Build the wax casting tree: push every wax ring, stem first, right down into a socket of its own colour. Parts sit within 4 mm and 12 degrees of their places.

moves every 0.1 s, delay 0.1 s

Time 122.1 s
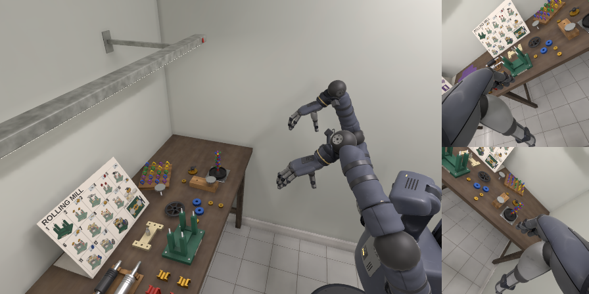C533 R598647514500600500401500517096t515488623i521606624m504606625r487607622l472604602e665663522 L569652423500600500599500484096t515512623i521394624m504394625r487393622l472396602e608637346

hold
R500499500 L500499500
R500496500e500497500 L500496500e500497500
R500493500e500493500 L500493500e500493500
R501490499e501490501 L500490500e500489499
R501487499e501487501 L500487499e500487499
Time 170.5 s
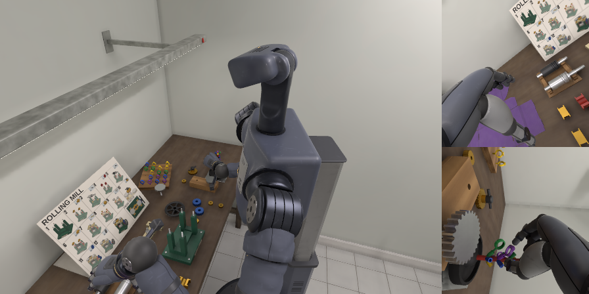C533 R492717538526556579413478544016t515526624i515569626m506543569r490540564l478540557e578673480 L435672344500600500596500471096t515512623i521394624m504394625r487393622l472396602e510667294

R482490486491494496500m500500502
R473493491488491495500m500500502
R467498496486489494500m500500502l501499501e481501533
R462501499486488494500m500500502e474501539
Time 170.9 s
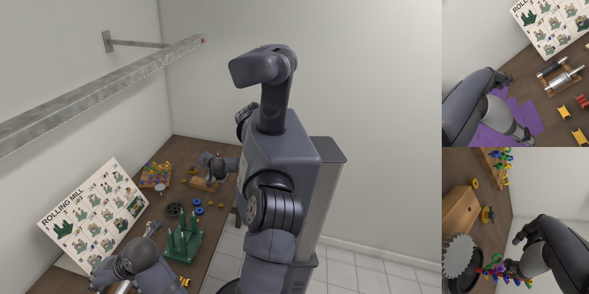C533 R483714533522566572408490537016t515526624i515569626m507543571r490540566l478540559e576674484 L435672344500600500596500471096t515512623i521394624m504394625r487393622l472396602e510667294

R460502499486488494500m500500502e468500538
R457503499485489493500
R454504499485489493500m500501501
R451505499485489494500
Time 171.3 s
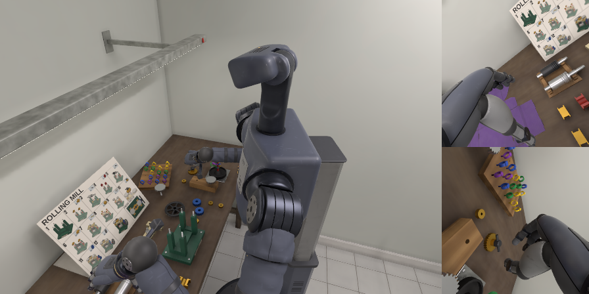C533 R464715532518578561402506521015t515526624i515569626m507543573r490540566l479539559e562674500 L435672344500600500596500471096t515512623i521394624m504394625r487393622l472396602e510667294

R449506499485489494500
R448507498485490495500
R448507497486490495500
R447507496487491495500
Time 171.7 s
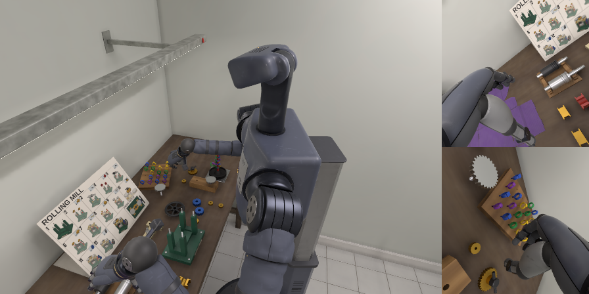C533 R442718531517588545402517503016t515526624i515569626m507544574r490540566l479539559e540674511 L435672345500600500596500471096t515512623i521394624m504394625r487393622l472396602e510667294

R447506494488491496500
R447505493489492497500
R448505492490493497500
R453505493491493497500
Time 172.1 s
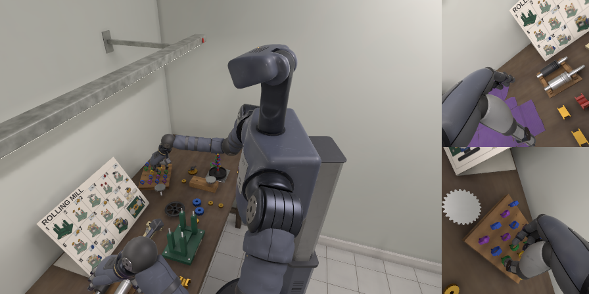C533 R419721529518593532404523487016t515526624i515569626m507544574r490540566l479539559e515671513 L435672344500600500596500471096t515512623i521394624m504394625r487393622l472396602e510667294

R459503494491493497500
R469503496493494497500
R479504498495496498500
R491504499
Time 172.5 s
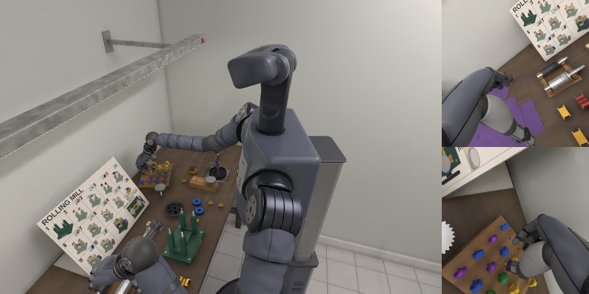C533 R403723526521595523407526475016t515526624i515569626m507544574r490540566l479539559e493666508 L434673344500600500596500471096t515512623i521394624m504394625r487393622l472396602e510667294

R498501500
hold
hold
R502509502
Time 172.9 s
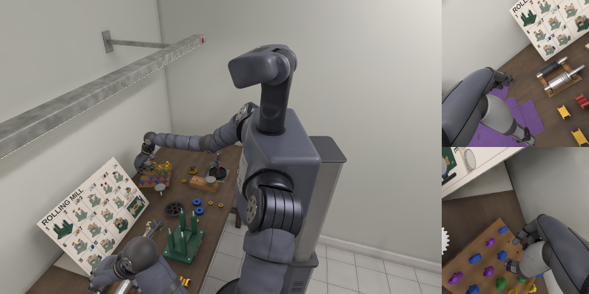C533 R401723526521595522407526474016t515526624i515569626m507544574r490540566l479539559e489664506 L435672344500600500596500471096t515512623i521394624m504394625r487393622l472396602e510667294

R504517504500499500500
R505519504
R504516504
R502512503
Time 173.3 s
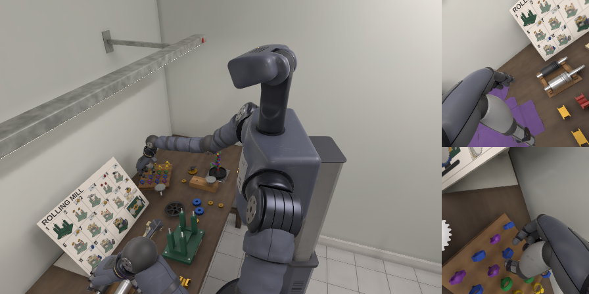C533 R403730528521595522407526473016t515526624i515569626m507544574r490540566l479539559e490665506 L435673344500600500596500471096t515512623i521394624m504394625r487393622l472396602e510667294

R501507501
R501503500
hold
hold
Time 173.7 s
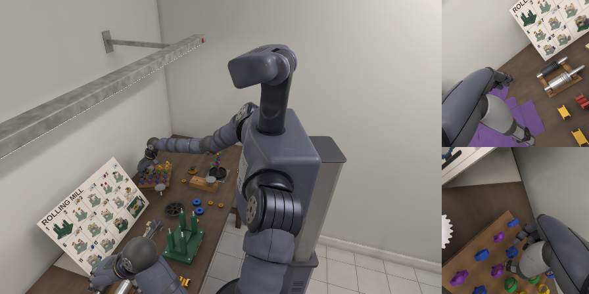C533 R403733528520595522407526473016t515526624i515569626m507544574r490540566l479539559e489665505 L435673344500600500596500471096t515512623i521394624m504394625r487393622l472396602e510667294

hold
Rt500504500i500495500
Rt500505500i500494500
Rt500505500i500494500
R500500500t500505500i500494500
Rt500502499i500496499
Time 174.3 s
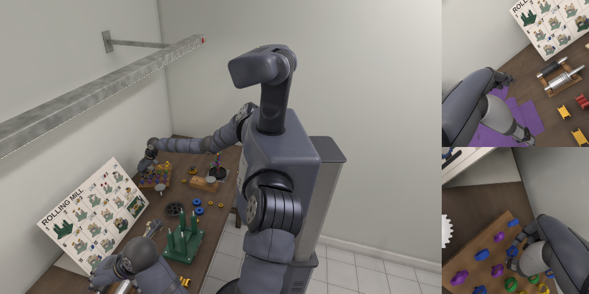C533 R403733528520595522407526473010t515529625i515564626m507544574r490540566l479539559e490665505 L435673344500600500596500471096t515512623i521394624m504394625r487393622l472396602e510667294

Rt501505498i501493498m500500498r500500498l500500498
R500499500i501494498m500500497r500500497
R500493500t501509498i501493498m500500497l501500497
R500486500m500500497r500500497
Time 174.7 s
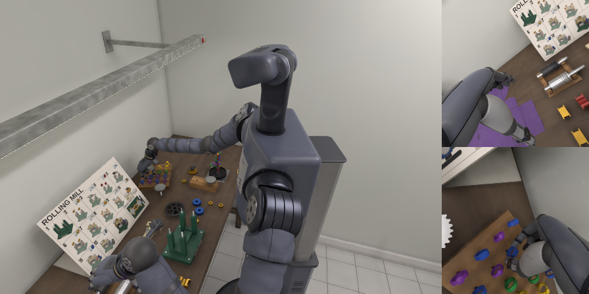C533 R403733528520595522407526473009t515529624i515562626m507544572r490540564l479539558e490665505 L435673344500600500596500471096t515512623i521394624m504394625r487393622l472396602e510667294

R503478501502501501500t500508499m500500497r500500497l501501498
R508472501505502502500
R519470500507502501500m500500497r500501498l500501498
R531470500508502501500
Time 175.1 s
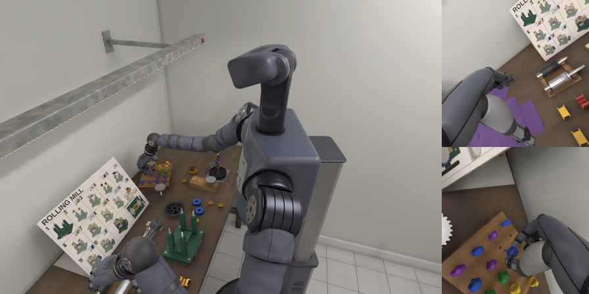C533 R405724529519595525406525476009t515530625i515562626m507544569r490540561l479540555e494666508 L434673344500600500596500471096t515512623i521394624m504394625r487393622l472396602e510667294

R540475498508502501500
R545480497508502501500r499501499e547504515
R548486496508502501500e548503512
R549491494508502501500
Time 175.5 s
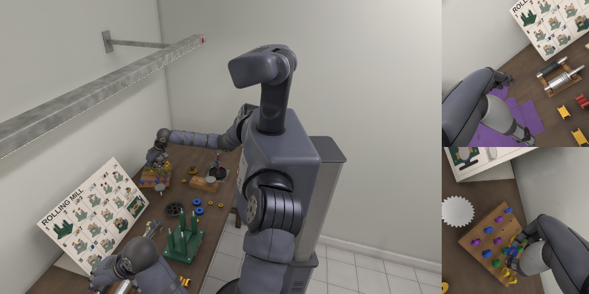C533 R421712528518591536405526481009t515530625i515562626m507544567r490541560l479541554e513668516 L435672344500600500596500471096t515512623i521394624m504394625r487393622l472396602e510667294

R550494494508502501500
R550497494509502501500
R551500495509502501500
R551503496509503501500
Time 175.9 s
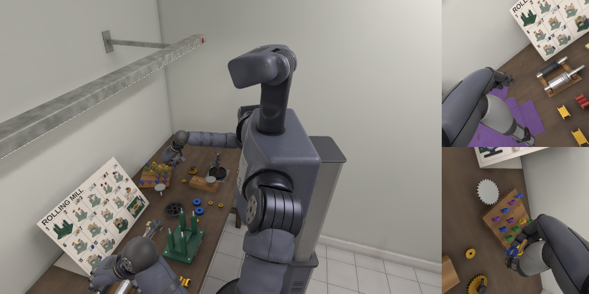C533 R442709526517587547404525487009t515530625i515562626m507544567r490541560l479541554e535667519 L435673344500600500596500471096t515512623i521394624m504394625r487393622l472396602e510667294

R551504497510503501500
R551505498511502501500
R551508500511502501500
R551509503511503501500
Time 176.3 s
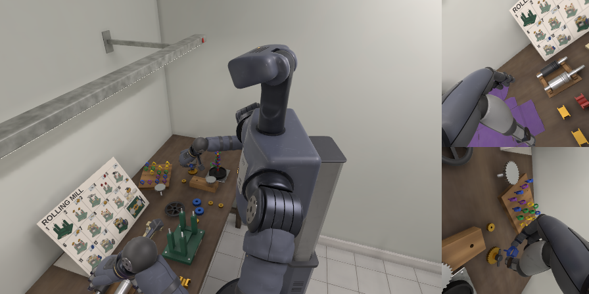C533 R464710525516579559403524494009t515530625i515563626m507544567r490541560l479541554e557664516 L435672344500600500596500471096t515512623i521394624m504394625r487393622l472396602e510667294

R550510506511503502500
R548512509511503502500
R543513512512503501500
R535513514512503501500
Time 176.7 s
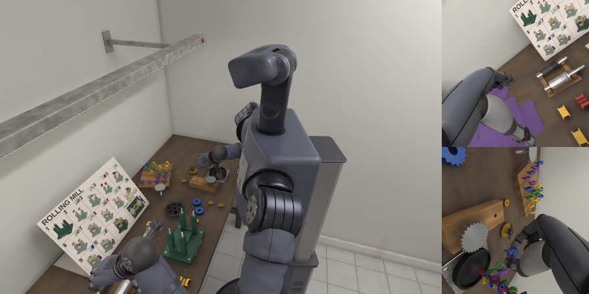C533 R486715528517569570402522502009t515530625i515563626m507544567r490541560l479541554e579659506 L435672344500600500596500471096t515512623i521394624m504394625r487393622l472396602e510667294

R524513514511502502500
R513511513509502502500
R505506507
R501502502
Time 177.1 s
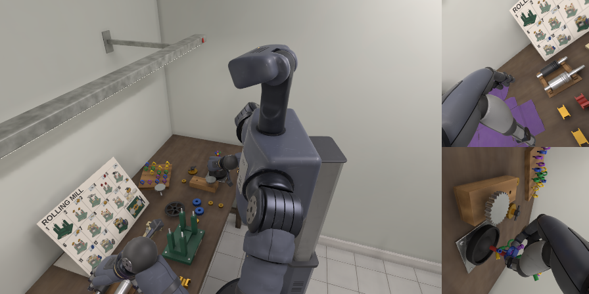C533 R498719534518558580402518509009t515530625i515562626m507544567r490541560l479541554e587658495 L435672344500600500596500471096t515512623i521394624m504394625r487393622l472396602e510667294

hold
hold
R500502502501499500500
R500504503
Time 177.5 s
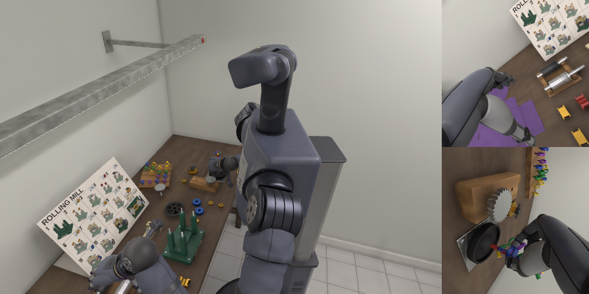C533 R498720534518557580402518510009t515530625i515562626m507544567r490541560l479541554e588658495 L435672344500600500596500471096t515512623i521394624m504394625r487393622l472396602e510667294

R500505504500500501500
R499505505
R499505505
R499504505
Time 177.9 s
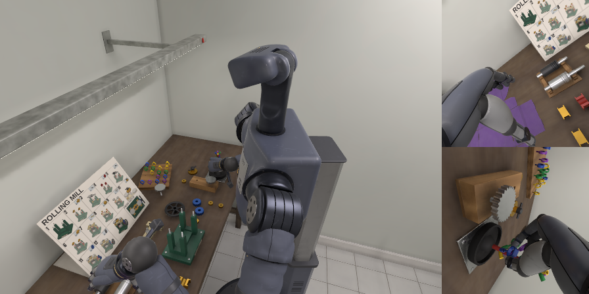C533 R498722536517557581402517509009t515530625i515562626m507544567r490541560l479541554e587659495 L435672344500600500596500471096t515512623i521394624m504394625r487393622l472396602e510667294

R500504505
R500504504
R500503502
R500501501
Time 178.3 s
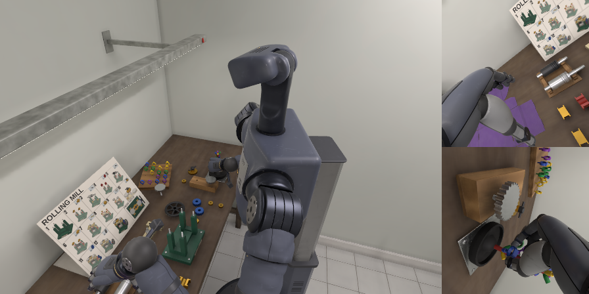C533 R498724538517557580402517509009t515530625i515562626m507544567r490541560l479541554e586659495 L435672344500600500596500471096t515512623i521394624m504394625r487393622l472396602e510667294

hold
hold
Rt501504499i501497499
Rt500499500i500499500
Rt500498500i500501500
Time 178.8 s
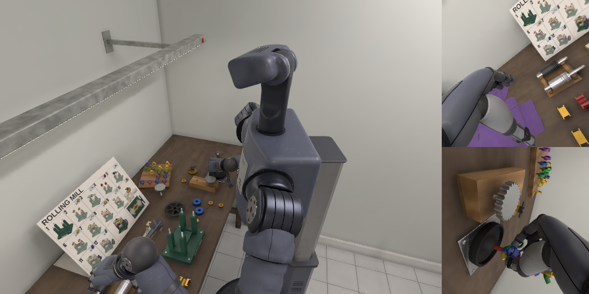C533 R498724538517557580402517509009t515530625i516563626m507544567r490541560l479541554e586659495 L435673344500600500596500471096t515512623i521394624m504394625r487393622l472396602e510667294

Rt500497500i499503500
Rt500497500i500504500
Rt501497500i500505500m500500502r500500502l500499501
Ri500503500r500499503l500498503
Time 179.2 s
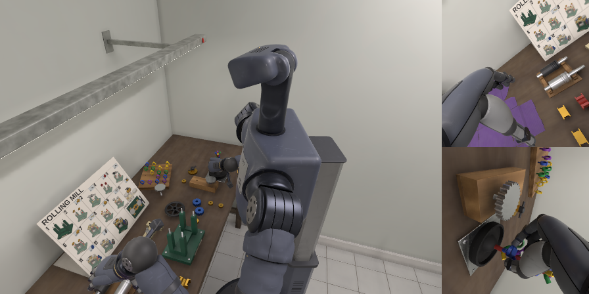C533 R498724538517557580402517509014t514526625i515566626m507544567r490541560l479541554e586659495 L435673344500600500596500471096t515512623i521394624m504394625r487393622l472396602e510667294

Rr500498503
Rm499500502r500499503l501499503
Rt500501500
R499498497m500500502r500500502l501500502
R498494492m500500502r500500502
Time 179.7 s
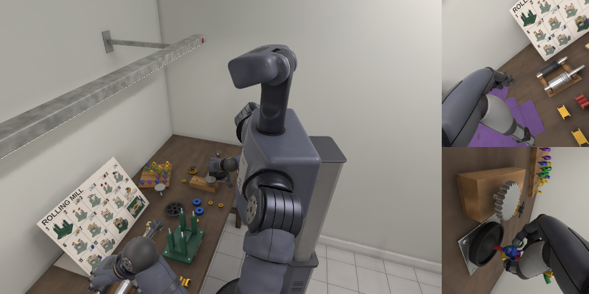C533 R498724538517557580402517509017t515525625i515569626m506544570r490540564l479538558e586659495 L435672344500600500596500471096t515512623i521394624m504394625r487393622l472396602e510667294

R495489486497499499500m500500502
R491485482492496498500m500500502r500501501l500501501
R480485485488493497500m500500502
R466488492486492496500m500500502e473489545
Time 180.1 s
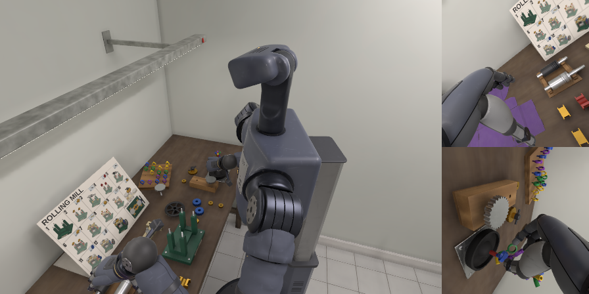C533 R494719532515563577402519504016t515526625i515569626m506544572r490540566l479539559e586658498 L435672344500600500596500471096t515512623i521394624m504394625r487393622l472396602e510667294

R455492499485493496500m500500502
R450497503486493496500
R448500504487494496500
R447502503488494497500
